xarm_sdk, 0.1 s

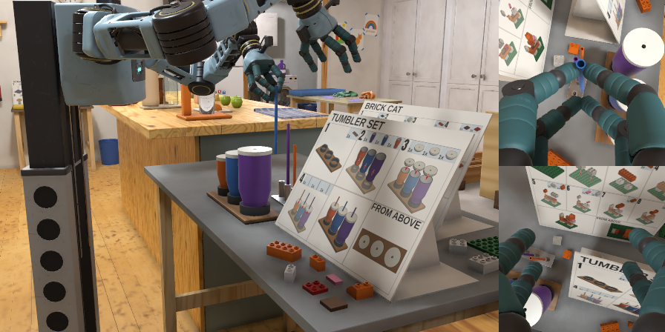R 585 -171 377, 49 35 -80, 58 -82 0, 84, tips 19 -50 131, 19 51 131, -19 50 131, -19 -50 131. L 464 31 296, 32 -57 -76, -87 -49 0, 2, tips 18 8 131, 19 -10 131, -19 -6 130, -19 5 130. Base. Camera 323 -1316 386, 6 98 -21, 100 -6 -1
right.set_servo_cartesian([584.7, -171.3, 377.1, -179.8, -36.8, 35.1])
right.set_gripper_position(641)
right.move_thumb(19.1, -49.9, 130.7)
right.move_index(18.6, 50.6, 131.2)
right.move_middle(-18.6, 50.1, 131.2)
right.move_ring(-18.6, -49.6, 131.1)
left.set_servo_cartesian([464.0, 31.0, 296.2, -179.8, -40.8, -60.9])
left.set_gripper_position(14)
left.move_thumb(18.5, 8.1, 130.7)
left.move_index(18.6, -10.0, 131.2)
left.move_middle(-18.6, -6.0, 130.2)
left.move_ring(-18.6, 5.3, 130.1)
base.move(0.0, 0.0, 0.0)

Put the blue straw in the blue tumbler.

right.set_servo_cartesian([584.6, -171.3, 377.2, -179.8, -36.8, 35.1])
right.set_gripper_position(645)
right.move_thumb(19.0, -50.1, 130.7)
right.move_index(18.6, 50.6, 131.1)
right.move_middle(-18.6, 51.1, 131.0)
right.move_ring(-18.6, -50.6, 131.0)
left.set_servo_cartesian([426.5, 12.7, 338.9, -179.9, -40.8, -68.8])
left.set_gripper_position(0)
left.move_thumb(18.5, -0.4, 127.0)
left.move_index(18.6, 4.2, 124.5)
left.move_middle(-18.6, 4.7, 124.7)
left.move_ring(-18.6, -5.3, 124.5)
base.move(-0.1, -0.1, 0.0)
